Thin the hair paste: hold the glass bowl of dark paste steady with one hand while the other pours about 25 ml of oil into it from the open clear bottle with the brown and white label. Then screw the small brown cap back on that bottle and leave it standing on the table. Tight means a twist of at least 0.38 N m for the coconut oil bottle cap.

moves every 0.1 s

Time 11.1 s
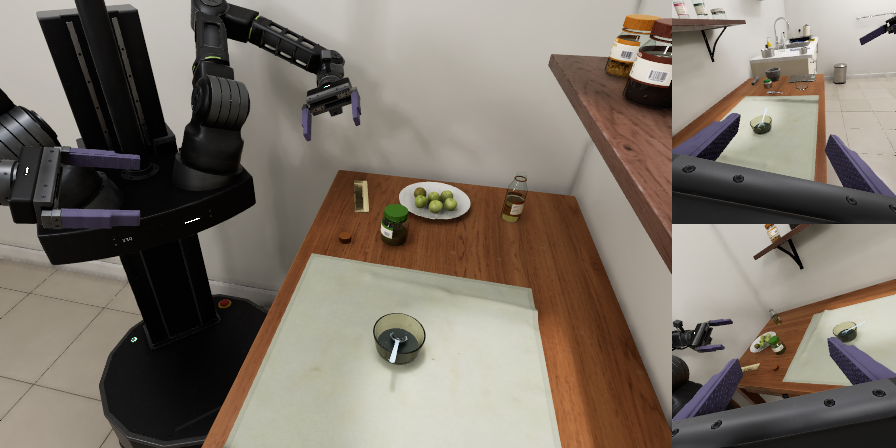C534 R423579396590526534527527408110e322508425 L496592485502526403406534507110e417545560

R500500499500500500460 L500500500500500500466
R504503500499499501460 L506502500500498501500
R511507500497498502460 L516506501500496502500
R518511499496497503460 L528510503501493503500
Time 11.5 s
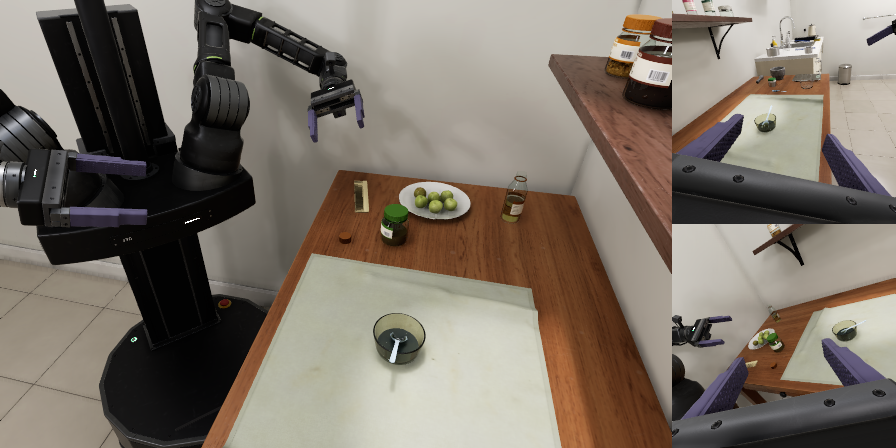C534 R426581396589529535528525408091e324508423 L501594486505526404405532503098e419545560

R522514498495497503460 L537514504502490504500
R526516498493496504460 L540516504504488504500
R530519498492495505460 L537515505507486503500
R533520498492495505460 L533514505509485503500e505488494
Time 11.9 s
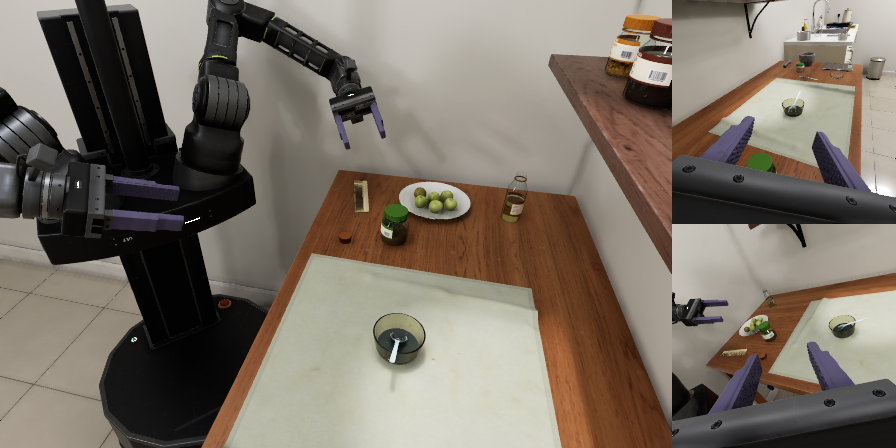C534 R439589396584539538534518408055e335507416 L518601488521534408405527488076e427543561

R533521497491495505468 L529513505510485502500e502486493
R533521497491495505500 L526511505510485502500e500484491
R533521498491495505500 L525510505510484502500
R533522497491495505500 L525510504509484501500
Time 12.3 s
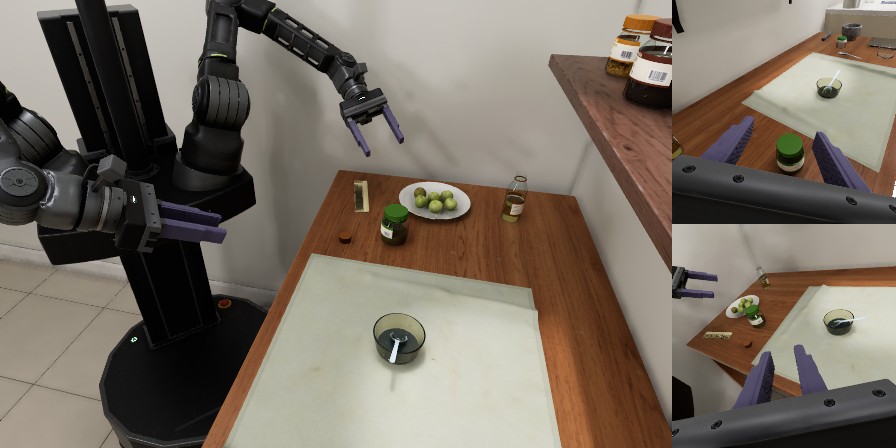C534 R454598395577550539541508409028e350508409 L530606490540547421408527470076e428537557

R533521497491495505500 L525510505508484500500
R533521497491495505500 L525510506507484500500
R533520498491495505500 L525510506506483501500
R532520497491495506500 L527510506505483501500
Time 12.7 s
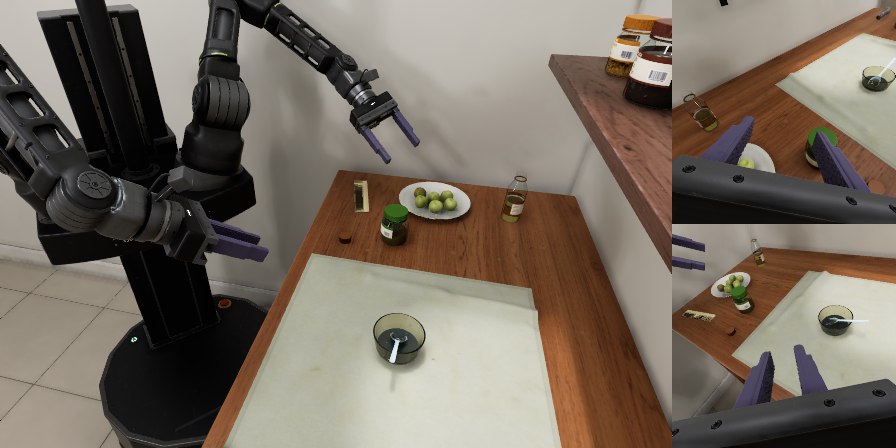C534 R469608394569562538548500413028e366512405 L542611492556555438418530451076e432532554

R532521497491495505500 L529510506505483500500
R533521497491495505500 L533512507503483499500
R532520497491495505500 L538514508501483499500
R532520497490495505500 L543515508497485500500
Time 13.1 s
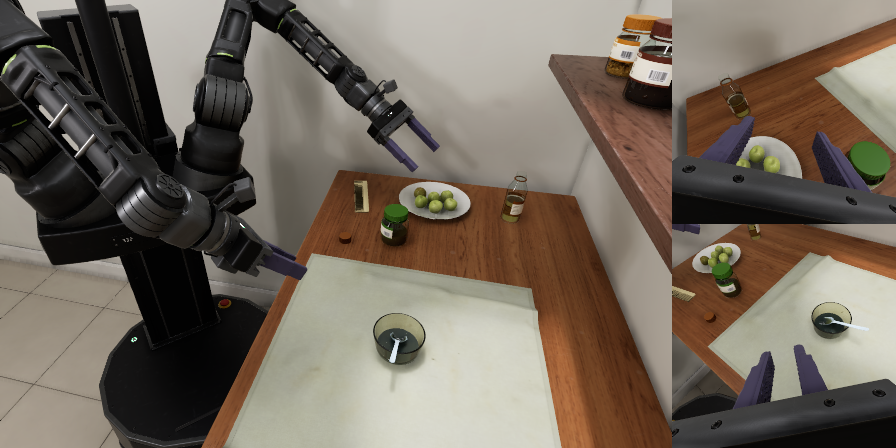C534 R484617393560572535556493418028e382519405 L558617496570556456433532433076e442533554

R532520497491495505500 L545515507493489500500
R532520497491495505500 L546516505490495500500
R531520497491495505500 L546517504487500500500
R529518497492495504500 L544517503486503501500
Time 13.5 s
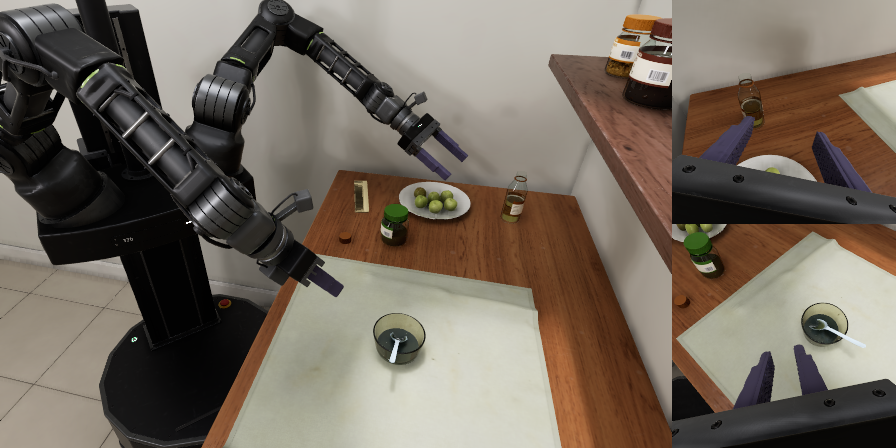C534 R499627391551581530564488424028e399529409 L579625498572549451436519425076e459548559

R527516497492496504500 L542516502486506502500
R524515497493496503500 L539514502487505503500
R521513497494497503500 L535513503490503503500
R517510498495498502500 L528510502494501502500
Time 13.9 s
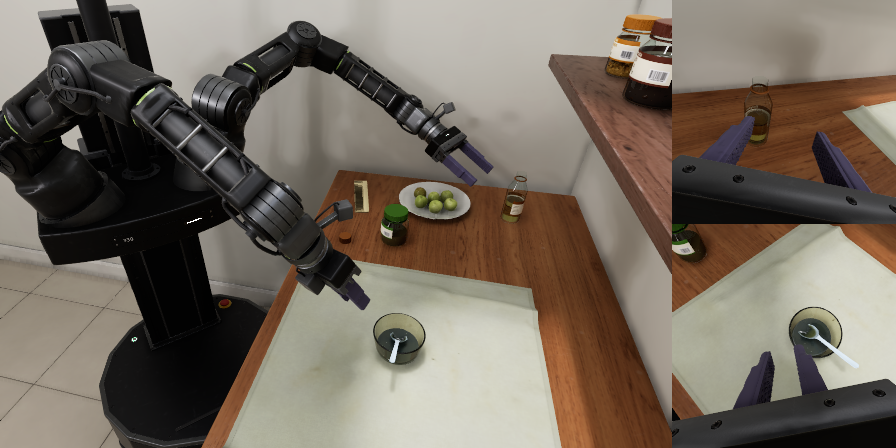C534 R509633390544586524569484429028e410541412 L596631499566543439431503428076e475561555

R512507499496498501500 L522508503497498502500
R509505499497498501500 L518506503499496501500
R509505499497499501500 L515506503500496501500
R506504499498499501500 L509504503500497501500
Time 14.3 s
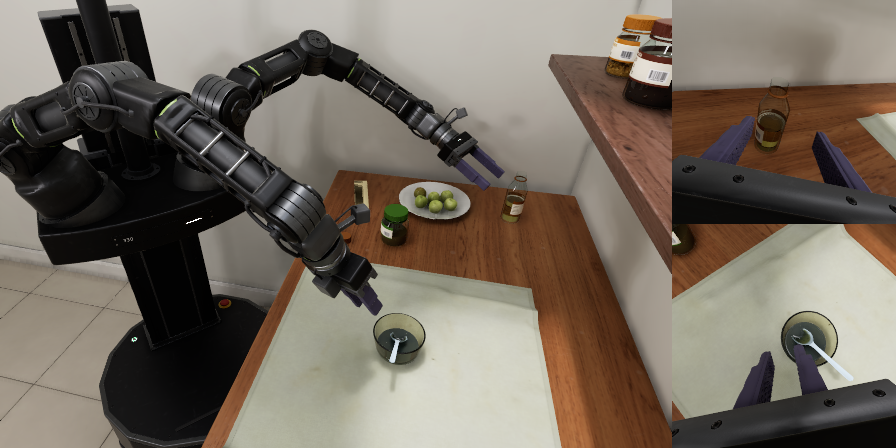C534 R514636389542588521571483432028e414548413 L604635500568544441434500425076e483566551

L503500501
hold
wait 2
R499499501
hold
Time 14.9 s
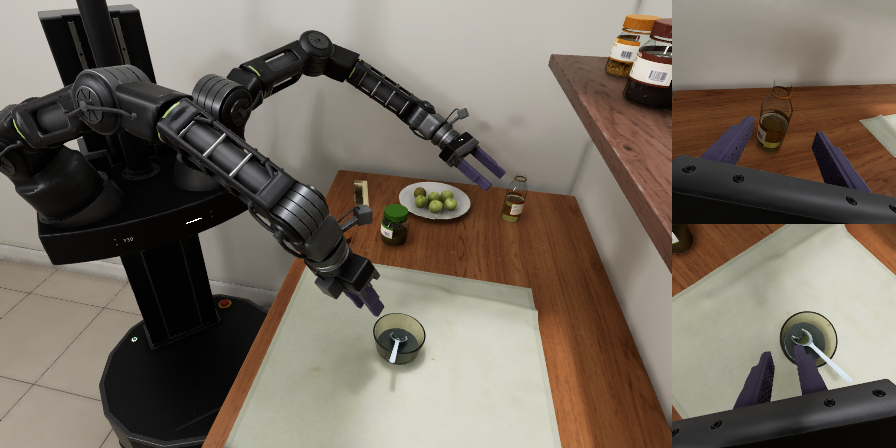C534 R514637389542588521571483432028e415549413 L604635500568544441435500424076e483566550

R498498501 L498497500
hold
R498498501 L498498501
hold
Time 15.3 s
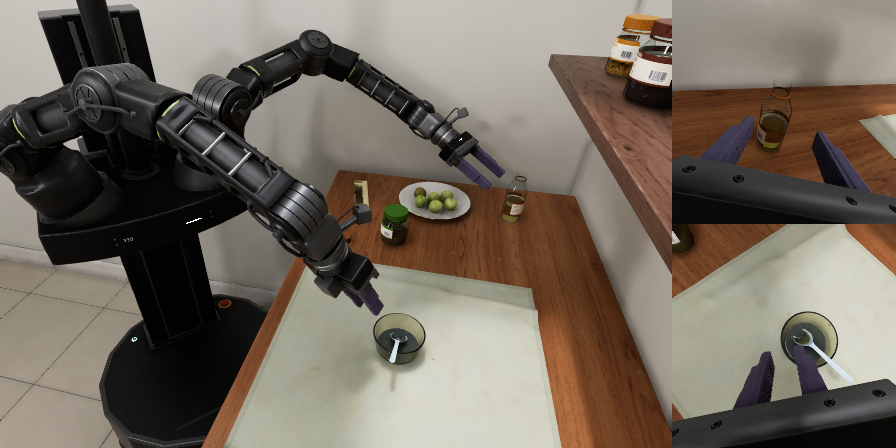C534 R514636390542588521571483432028e415549413 L604635500568544441435500424076e483566551

hold
R501504502 L504505502
R504510504 L511511502
R506515505 L517514495
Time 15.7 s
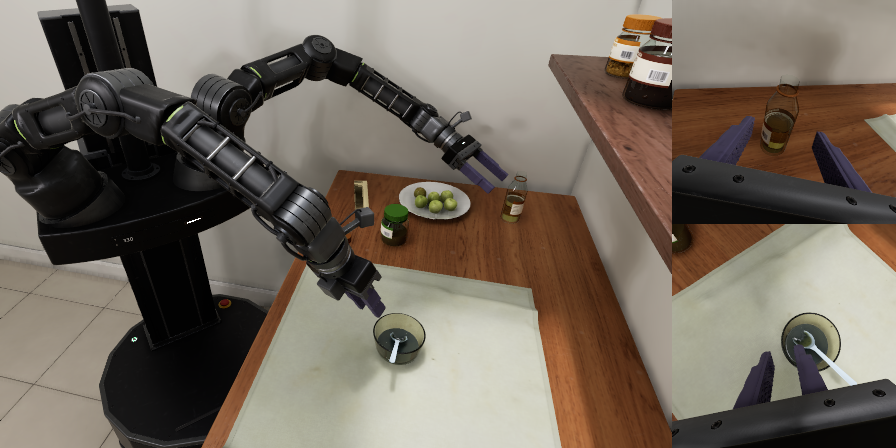C534 R516639391542589521571483432028e416551414 L608638500568544441435500424076e485569549

R506516506 L521514487
R506516505 L521513484
R506514505 L518512484
R505512504 L515509486
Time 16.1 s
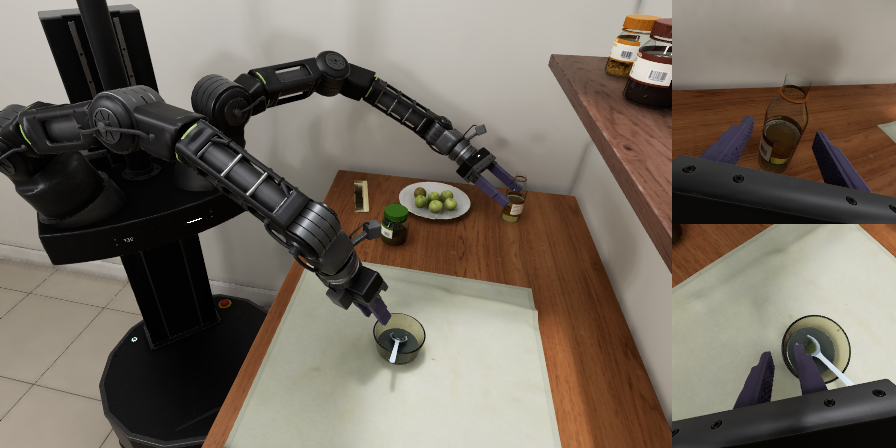C534 R519647393541589521571483432028e418557414 L617644493568544441434500425076e494576541

R504510504 L512507489
R502507503 L509505491
R501505502 L506503493
L503501497
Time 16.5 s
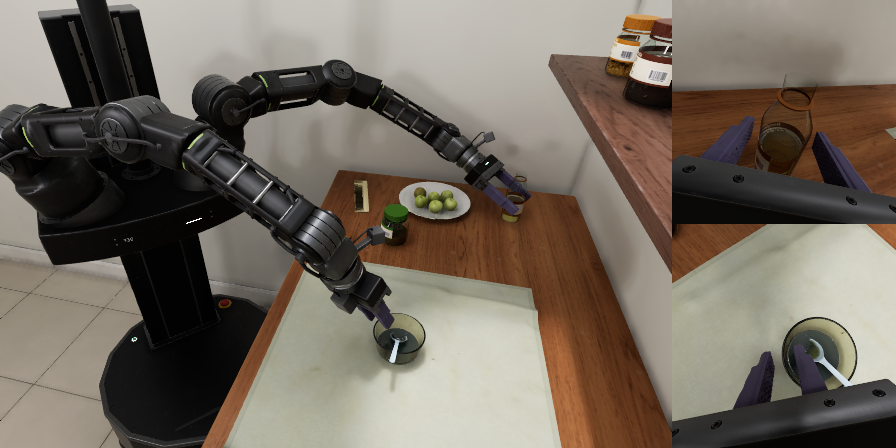C534 R520650394542588521571483432028e420561414 L621647489568544441434500424076e498581535

R499500500 L500499500
hold
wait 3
R499499501500500500495 L499498500500500500495
hold
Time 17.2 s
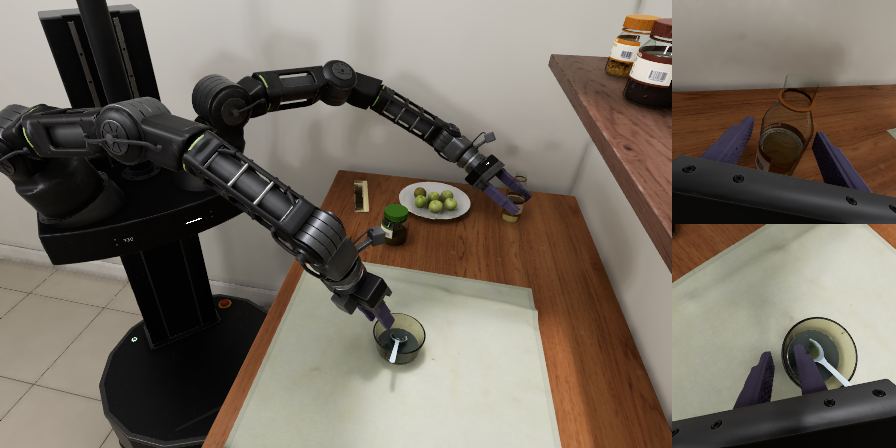C534 R521650394541589521571483432028e420562414 L621647489568544441435500424076e498581535

hold
hold
hold
R498499500500500500495 L498499500500500500495
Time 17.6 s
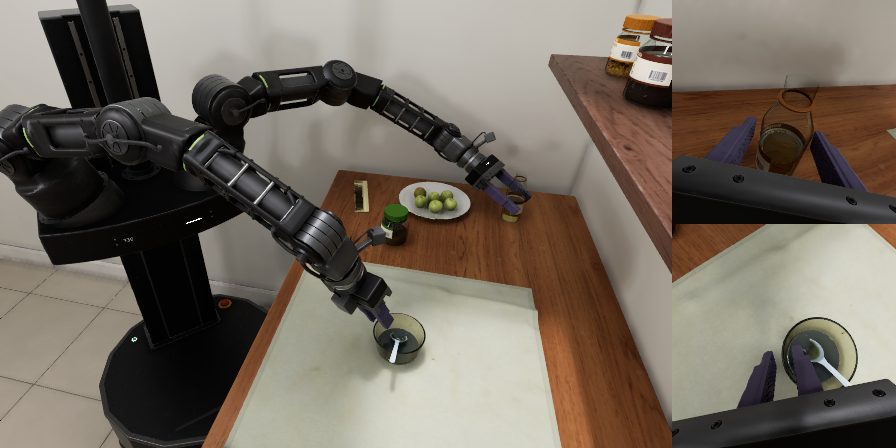C534 R521650394541589521571483432019e420562414 L621647489568544441435500424067e498581535

hold
R499499500500500500495 L498498501500500500495
hold
R498499500500500500496 L499499500500500500495
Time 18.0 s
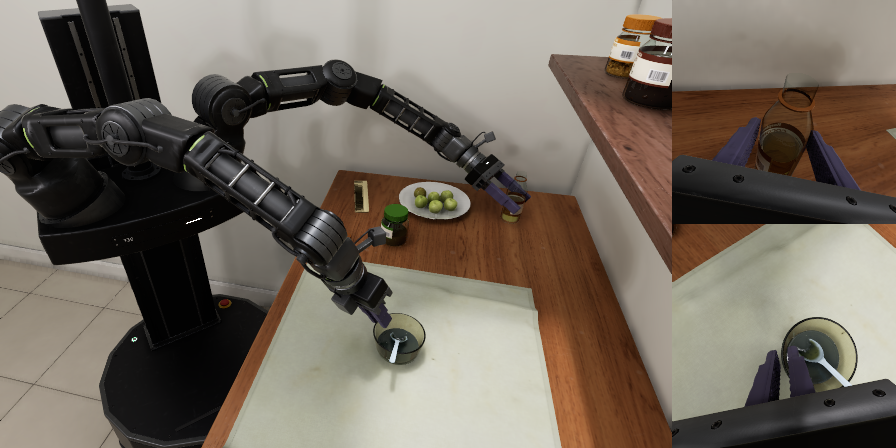C534 R521650393541589521571483432009e420563414 L621647489568544441435500424057e498580535

hold
R498499501500500500497 L499498500500500500495
R499499501
L498498500500500499495
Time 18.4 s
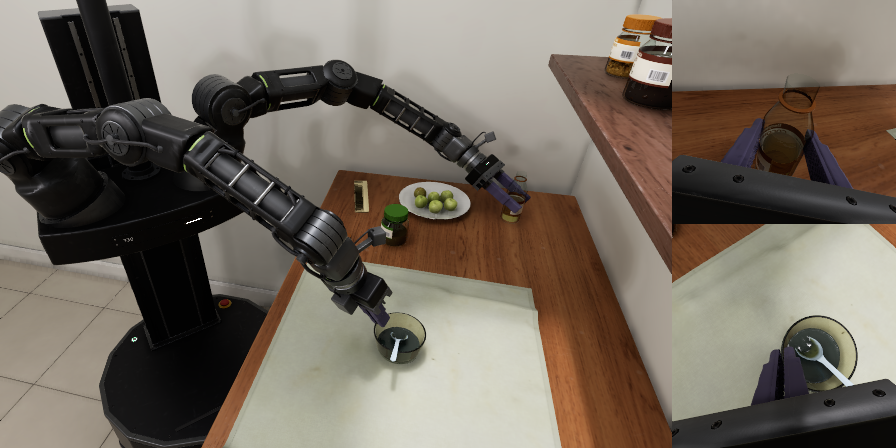C534 R521650394541589521571483432005e420563414 L621647489568544441435500424048e498580535

L498499500
L498499500500500500495
hold
hold
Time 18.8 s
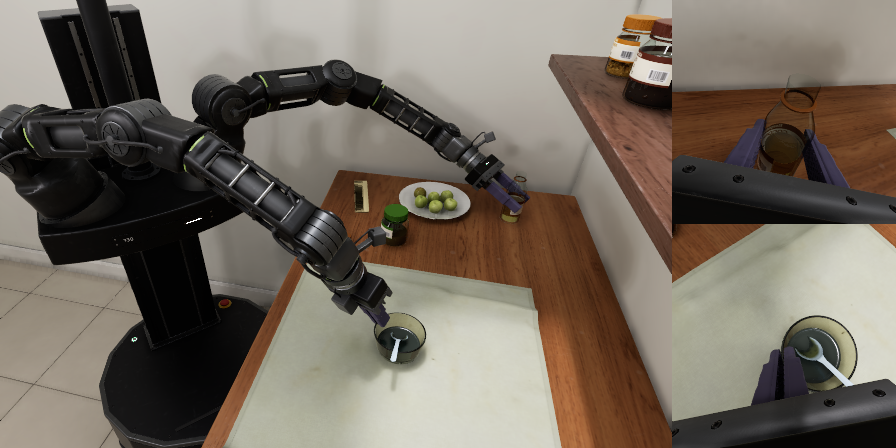C534 R521650394541589521571483432005e420563414 L621647489568544441435500424047e498581535

hold
hold
hold
L499499500500500500505
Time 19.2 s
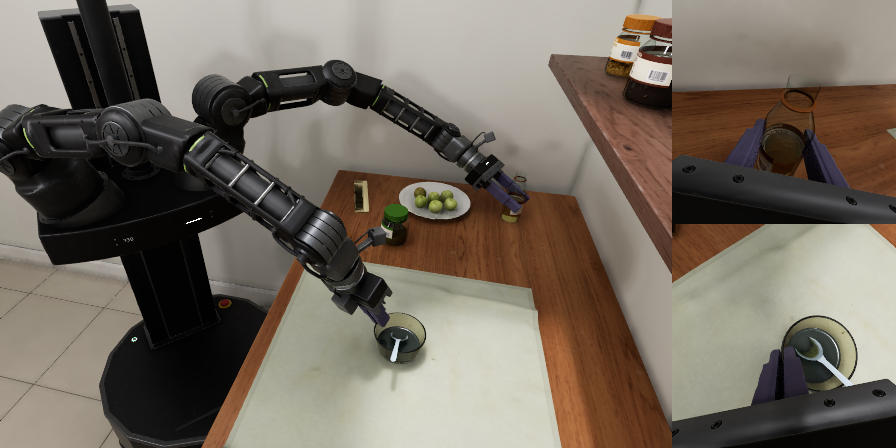C534 R521650394541589521571483432004e420563414 L621647489568544441435500424047e498581535

R498499500
hold
hold
hold
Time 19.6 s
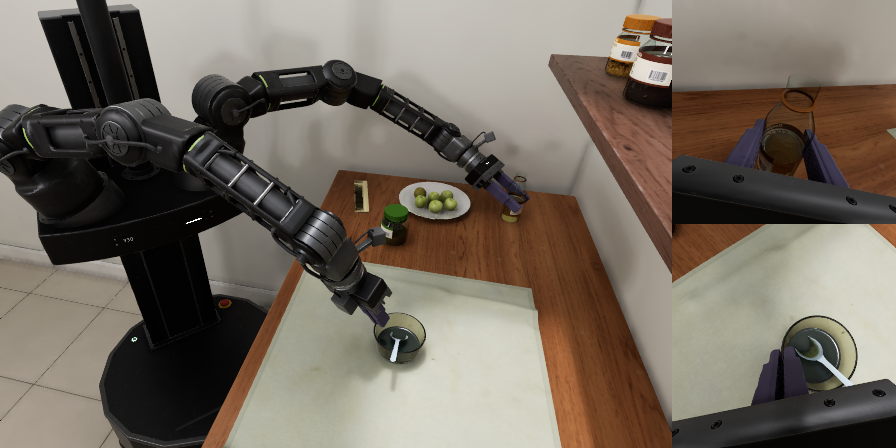C534 R520650393541589521571483432004e420563414 L621647489568544441435500424047e498581535

hold
L498488499
L496478495500501500500
L489474483501505499500
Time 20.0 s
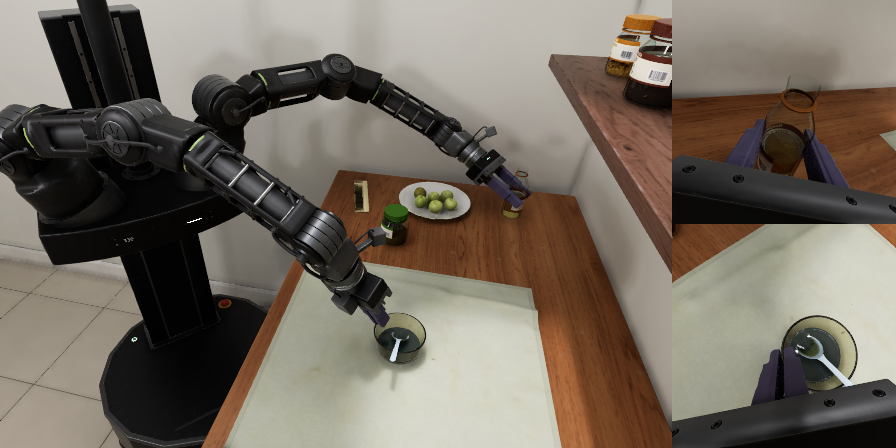C534 R521650393541589521571483432005e420563414 L620641487567544441434500425047e498577536

L481478470501510498500
L475484460501512498500
L472491456501514498500
L471495453501514498500
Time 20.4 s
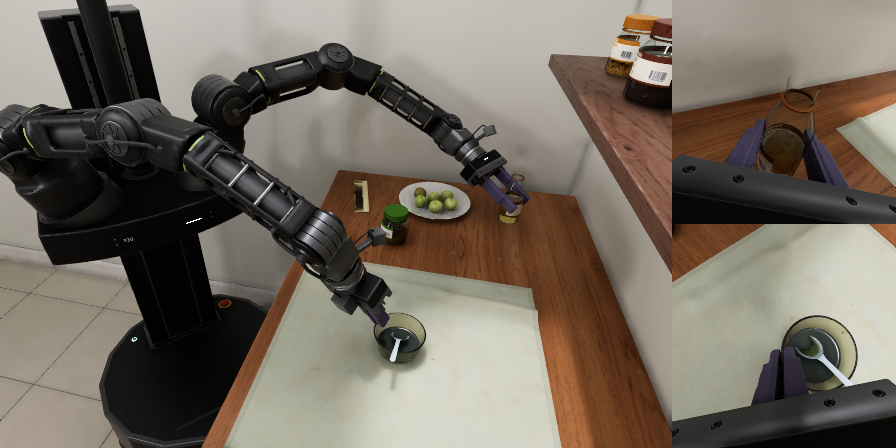C534 R520650393541589521571483432004e420563414 L610636469556544430421504439047e496571537

L471497453501514498500
L471498453502515498500
L471499453502515498500
L470499453501514498500
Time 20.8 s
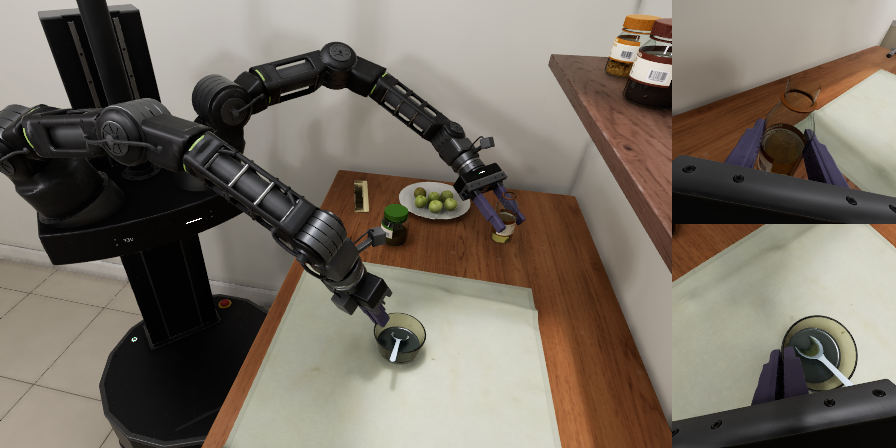C534 R520650393541589521571483432004e420562414 L597636448541544420410508458047e498569534

L470499455501514498500
L471499455501514498500
L471499455501514497500
L470500454502514498500
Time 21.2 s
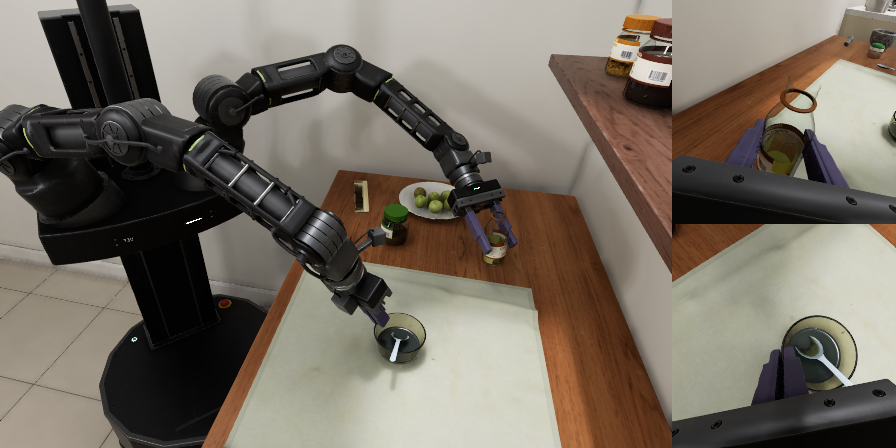C534 R520650393541589521571483432004e420562414 L585637428525544414403512478047e502570528

L470500455502514498500
L471499455501514498500
L471499455501514498500
L470499456502514498500
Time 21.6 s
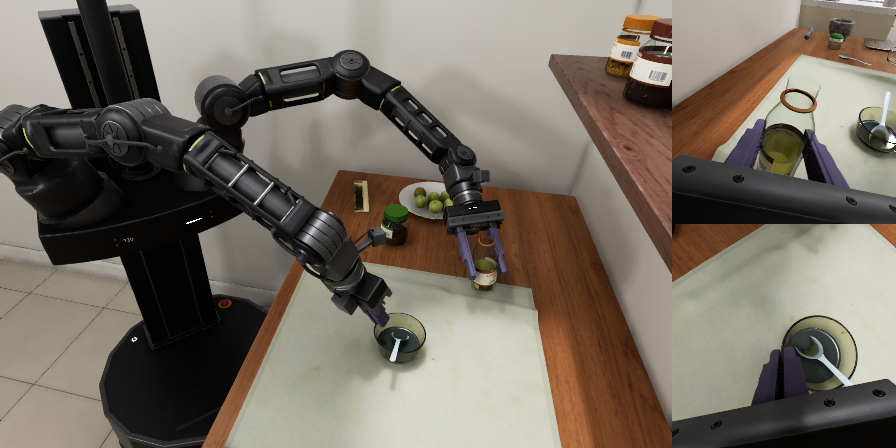C534 R521650393541589521571483432004e420562414 L572637408507546411401515500047e506570518

L470499456502514497500
L470499456502514496500
L472500456502513496500
L472500457502513494500e506509469
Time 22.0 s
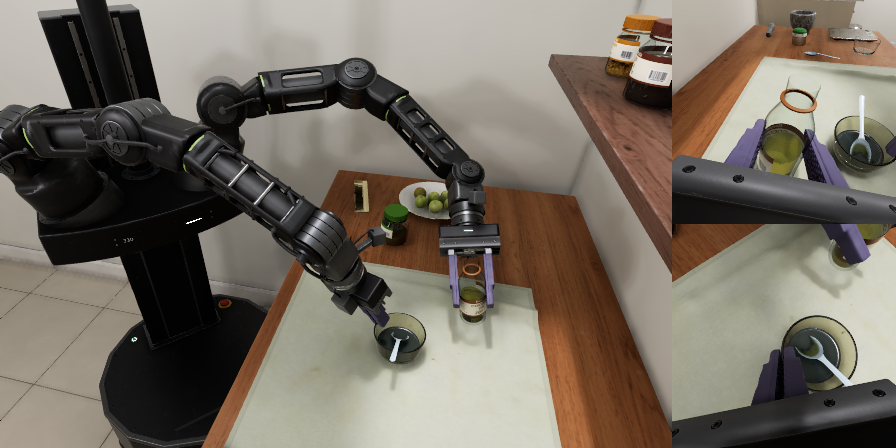C534 R520650393541589521571483432004e420562414 L560638388491549413404520521047e510571504

L473501461502512490500
L481502473502509487500
L490502485501505484500
L497502495500502482500
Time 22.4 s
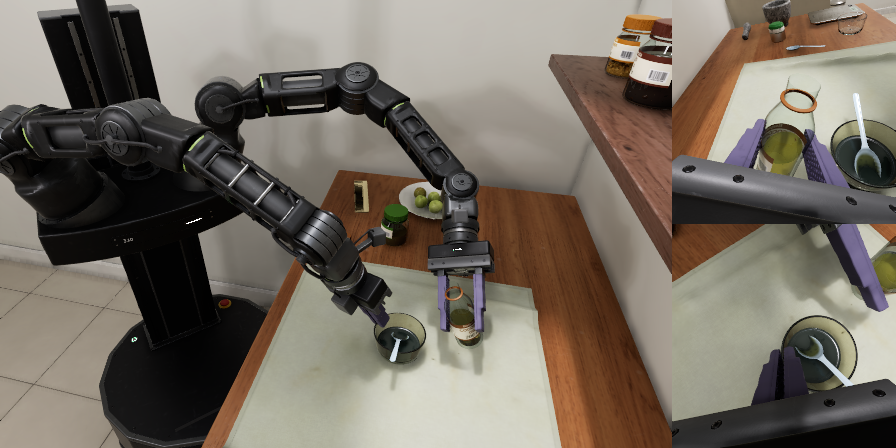C534 R520650393541589521571483432004e420562414 L553639377492553415414539533047e511572497

L499502500500500482500
L500502501501500483500
L500502500501500484500
L500502501500500485500
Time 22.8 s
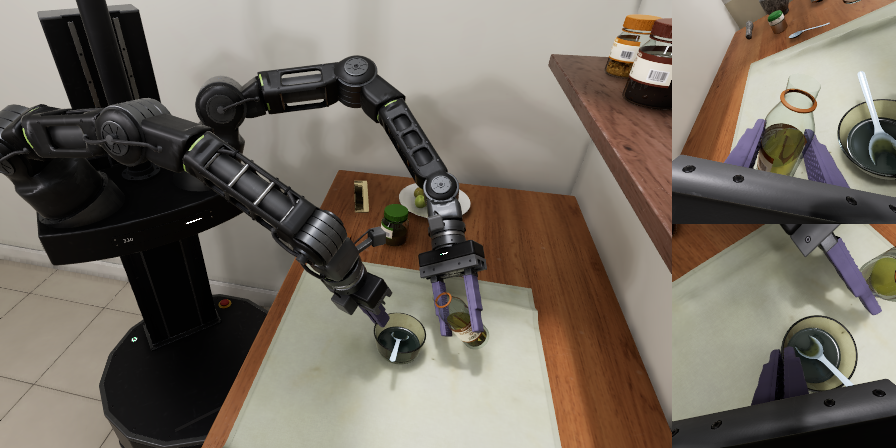C534 R520650393541589521571483432004e420562414 L554641377506554416427560533047e510569501

L500501501500500487500
L500500501500500490500
L499500501500500492500
L499499500500500495500
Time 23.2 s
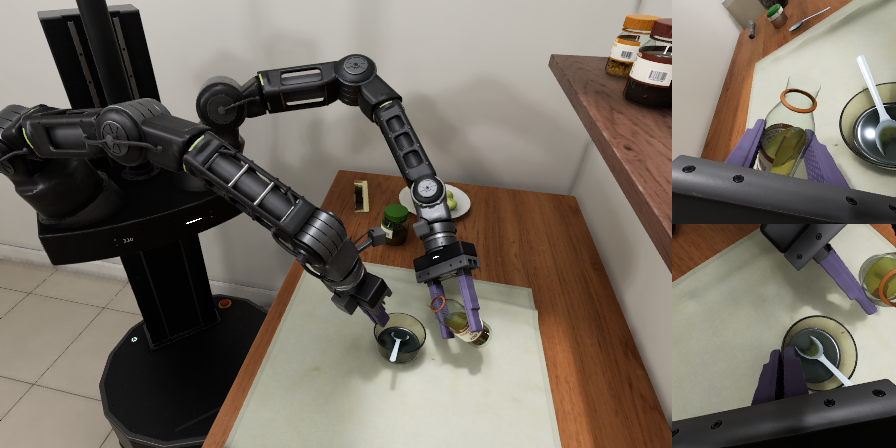C534 R521650393541589521571483432004e420562414 L554642377513552416436570533047e510569503

hold
hold
hold
L499499501500500497500
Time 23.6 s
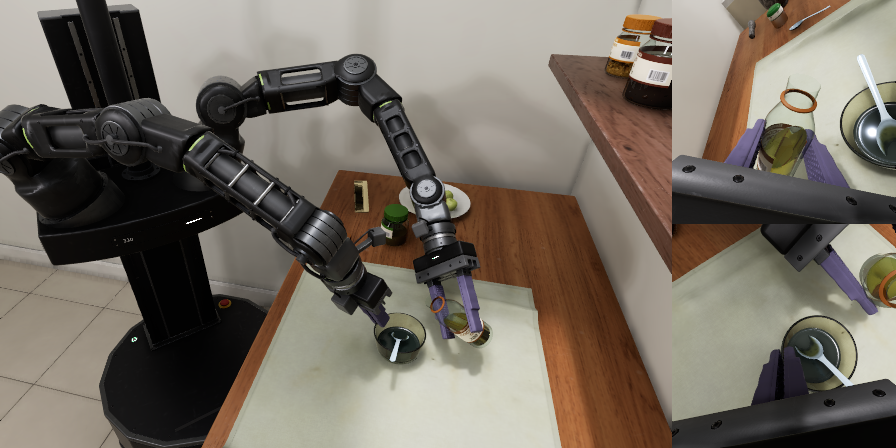C534 R521650393541589521571483432004e420562414 L554642377514552416437570533047e510569503

L500501501500500492500
L500502501500499488500
L500503501500500485500
L500504500501500483500
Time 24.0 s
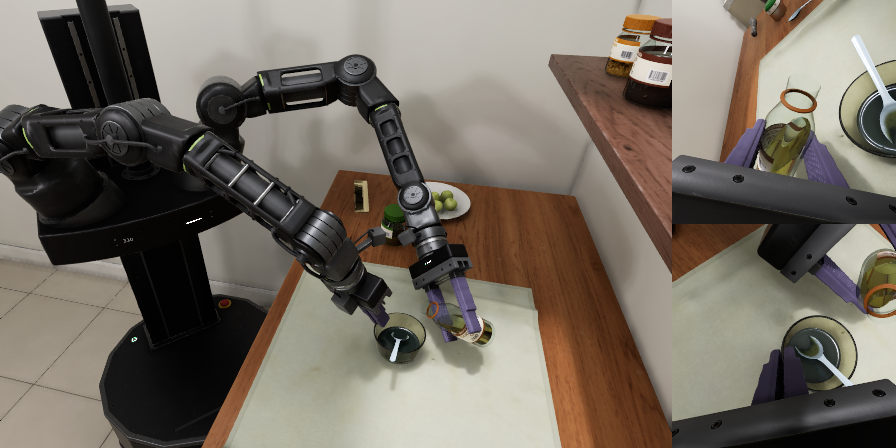C534 R520650393541589521571483432004e420562414 L555643378524549416452581533047e510570504

L500504500501500483500
L500504500500500483500
L501504501500500483500
L502500501500500483500
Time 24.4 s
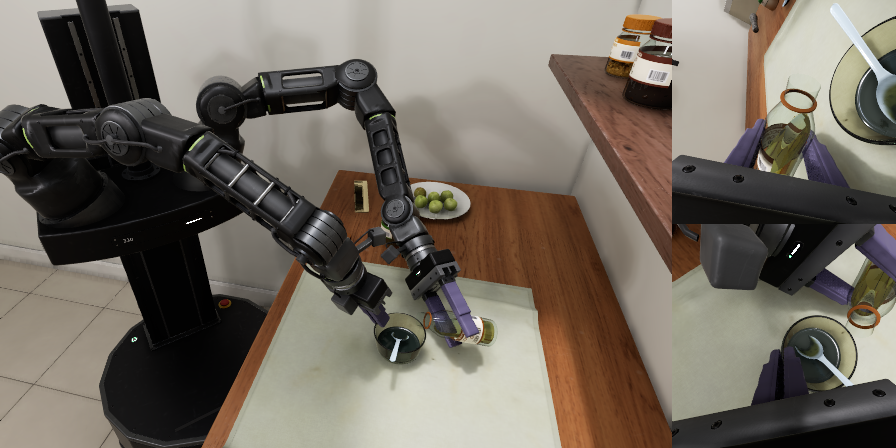C534 R521650393541589521571483432004e420562414 L555646378536541416474591534047e510572503

L501496500500500484500
L500496500500500489500
L499497500500500493500e500505502
L499497501500500494500
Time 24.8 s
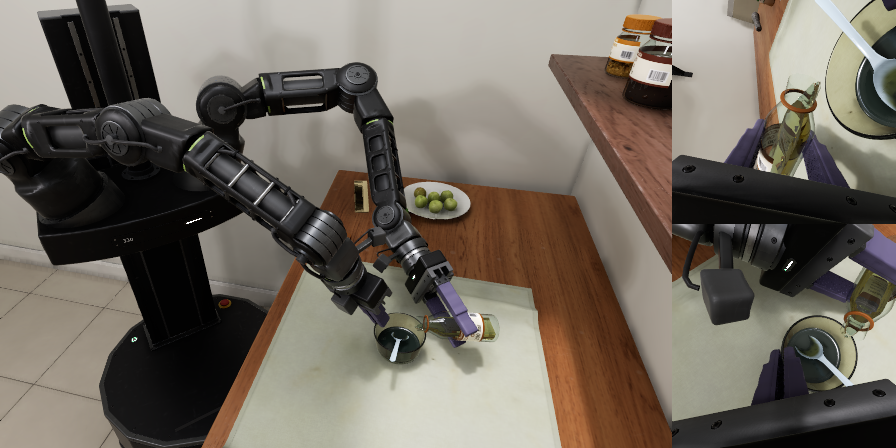C534 R520650393541589521571483432004e420562414 L556645378542535416489593534047e510574503

L499496501500500495500
L500496500500500496500
hold
L499498500500500499500
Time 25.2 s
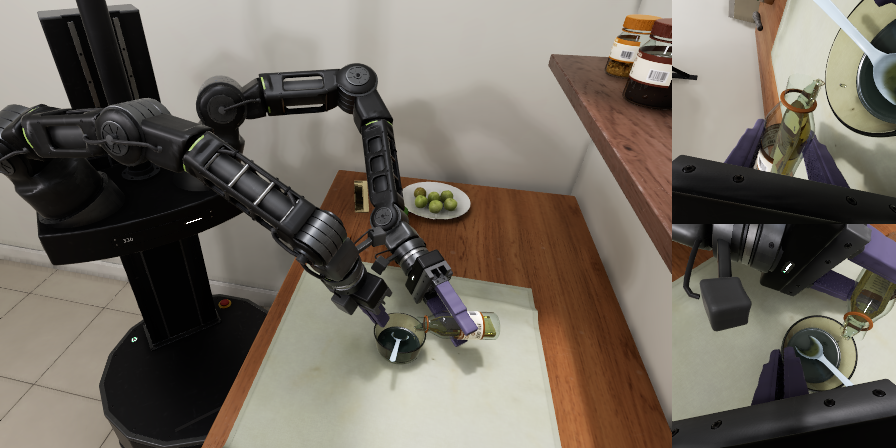C534 R520650393541589521571483432004e420562414 L556644377543533416494594534047e510574503

L499498500500500498500
L498497500
L498498501500500498500
L499498501
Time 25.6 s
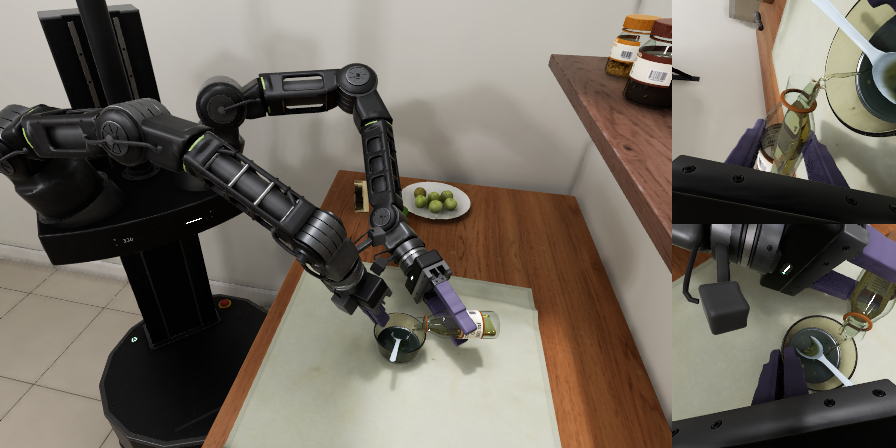C534 R520650393541589521571483432004e420562414 L556644378544532416496594534047e510574503

hold
hold
hold
hold
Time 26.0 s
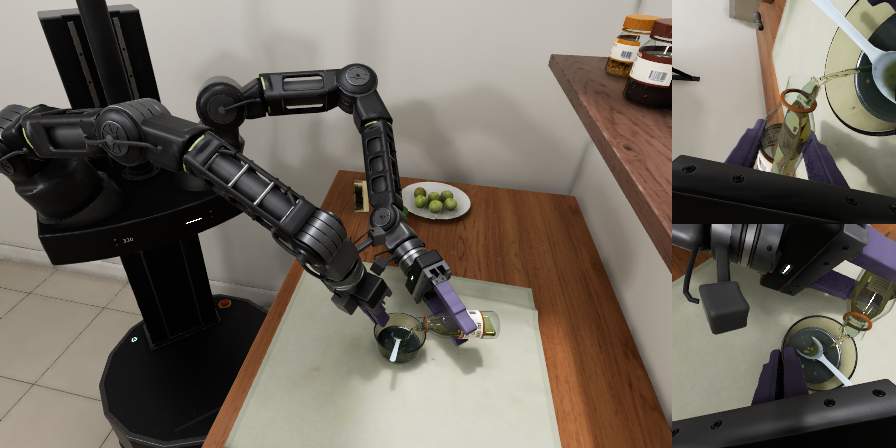C534 R520650393541589521571483432004e420562414 L556643378544532416496594534047e510574503

hold
hold
hold
hold
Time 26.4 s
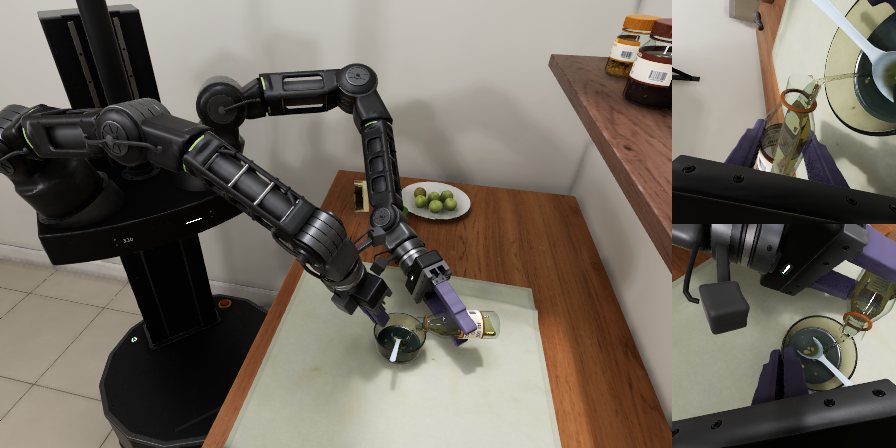C534 R520650393541589521571483432004e420562414 L556643378544532416496594534047e510574503

hold
hold
Le500503501
L499498500500500499500e500506502
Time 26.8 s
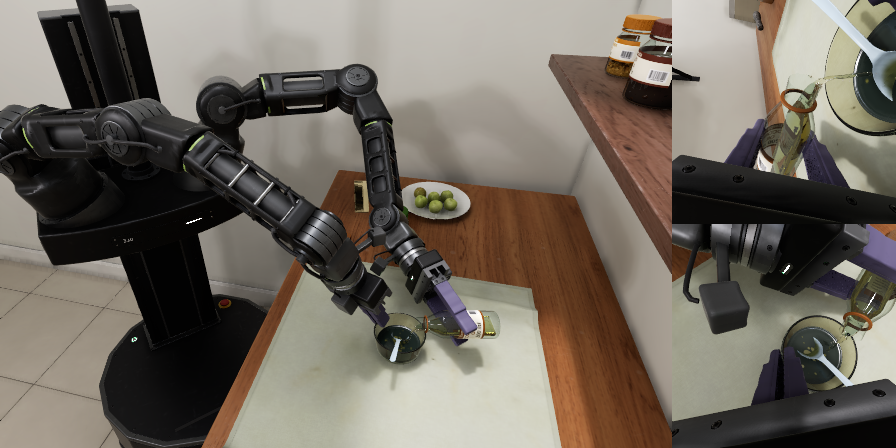C534 R520650393541589521571483432004e420562414 L556643378544532416496594534047e510575504

Le500506502
L498498500500500499500e500507502
Le500504501
L499499501500500501500
